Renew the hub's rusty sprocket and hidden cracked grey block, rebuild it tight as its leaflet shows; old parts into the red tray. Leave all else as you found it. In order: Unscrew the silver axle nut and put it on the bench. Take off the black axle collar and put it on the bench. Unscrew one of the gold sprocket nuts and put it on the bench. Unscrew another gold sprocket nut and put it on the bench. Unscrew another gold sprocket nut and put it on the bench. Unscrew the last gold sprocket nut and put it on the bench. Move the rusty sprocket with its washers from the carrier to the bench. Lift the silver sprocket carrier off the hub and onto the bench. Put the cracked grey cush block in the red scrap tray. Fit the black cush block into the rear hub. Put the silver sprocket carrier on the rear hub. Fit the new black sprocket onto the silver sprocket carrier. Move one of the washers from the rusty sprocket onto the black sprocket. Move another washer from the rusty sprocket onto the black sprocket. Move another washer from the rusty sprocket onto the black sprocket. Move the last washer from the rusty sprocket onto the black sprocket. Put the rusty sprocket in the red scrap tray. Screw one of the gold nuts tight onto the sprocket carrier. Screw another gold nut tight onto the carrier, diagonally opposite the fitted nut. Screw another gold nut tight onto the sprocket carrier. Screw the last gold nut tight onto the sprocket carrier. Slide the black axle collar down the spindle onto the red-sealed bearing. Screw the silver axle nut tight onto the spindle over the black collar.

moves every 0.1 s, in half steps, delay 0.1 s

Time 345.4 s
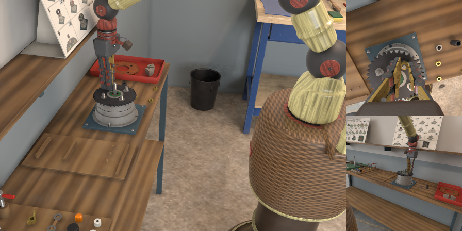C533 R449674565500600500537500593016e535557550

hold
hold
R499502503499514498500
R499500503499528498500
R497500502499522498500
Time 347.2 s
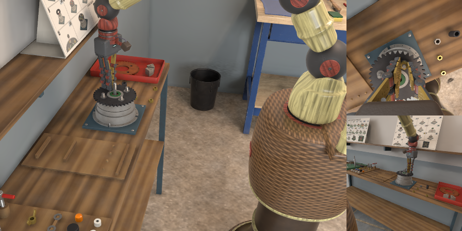C533 R450674565500600500556500583016e536557550

R498502504499502498500
hold
hold
hold
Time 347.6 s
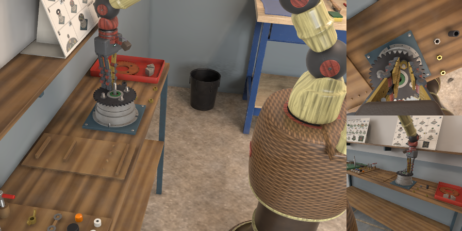C533 R450674565500600500557500582026e535557551

hold
hold
hold
R497504502
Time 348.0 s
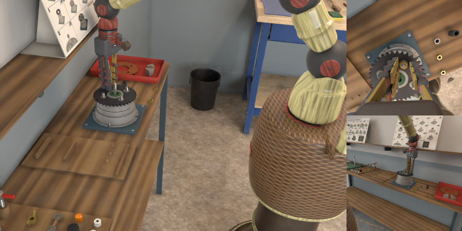C533 R450674565500600500557500582026e535557551

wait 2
R498506501499502498500
hold
R497504502500502500500
hold
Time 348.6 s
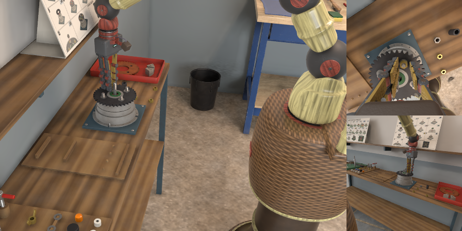C533 R450674565501600500558500582026e535557551

hold
R495504503499488498500
R492502502500472500500
R492500502501454502500
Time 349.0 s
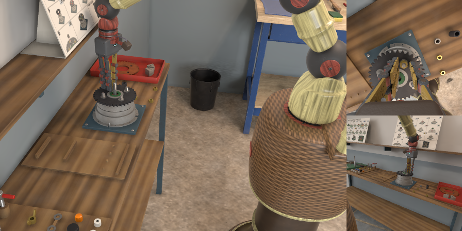C533 R450674565500600500549500587026e535557551

R494496501501444502504
R498490504501452506500
R503484505502468511500
R520480514501484509500
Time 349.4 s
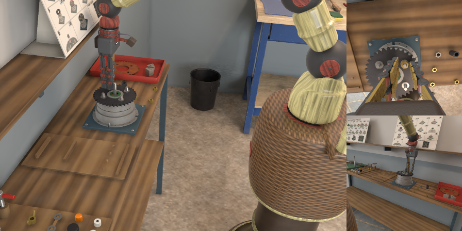C533 R450671565495600500517500599030e539553550

R538482524501496506500
R559494539501500502500
R577512550500500496500
R580534552499500494500
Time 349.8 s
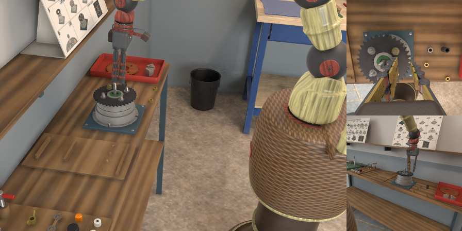C533 R464669572493600501515500599030e548546552

R578552549499500491500
R572566543499500491500
R564574541499500491500
R556574534499500491500
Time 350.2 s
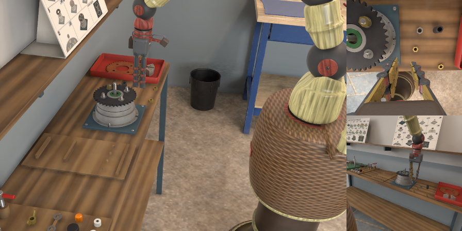C533 R480682581497600500515501599030e551548558

R544564527
R523544519501500497500
R511528510
hold
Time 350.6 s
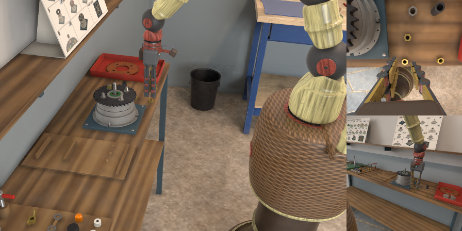C533 R487692585500600500515500599030e550551562

hold
R497504502
hold
hold
R497510502499502498500
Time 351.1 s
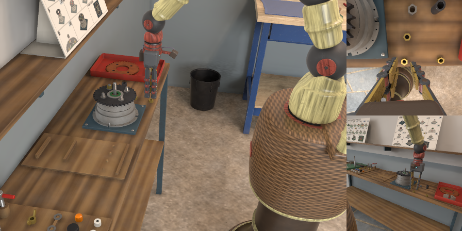C533 R487692585500600500515500599030e550551562

R497516502
R495524503
R495528503
R497528502500502500500
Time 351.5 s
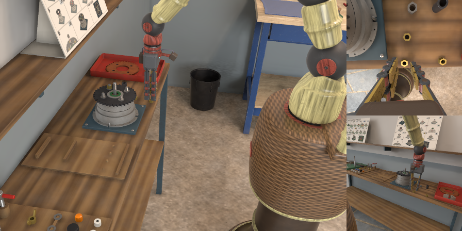C533 R487696585501600499516501599030e548554563

R497526502
R497520502
R498514504
hold
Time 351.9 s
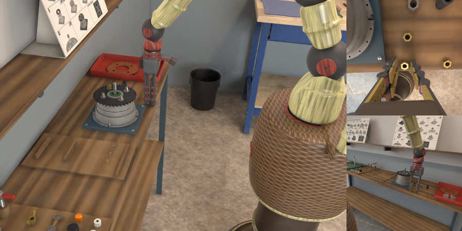C533 R487700585500600499516501599030e547556563

hold
R495504503502500499481
hold
hold
